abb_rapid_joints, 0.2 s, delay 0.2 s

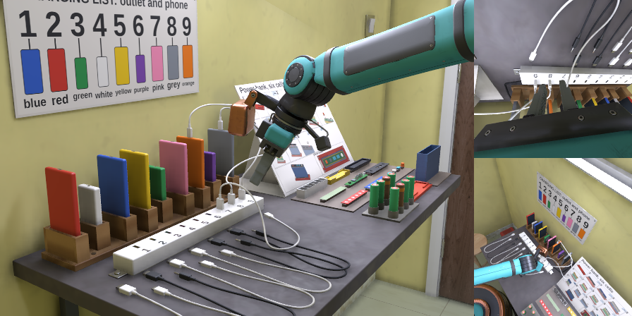R joints 3 -8 115 20 52 -43, 651 26 101, 39 24 -89, -52 86 1, 26. Base. Camera -55 753 384, 71 -67 -23, -69 -73 -1
MoveAbsJ [3.2,-7.9,114.6,19.6,51.8,-43.4], vmax, fine, tool0;
g_MoveTo 25.7;
Set_base [0.0,0.0,0.0];

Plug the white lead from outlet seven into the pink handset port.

MoveAbsJ [1.5,-13.1,123.1,9.1,32.0,-13.9], vmax, fine, tool0;
Set_base [0.0,-0.1,0.0];
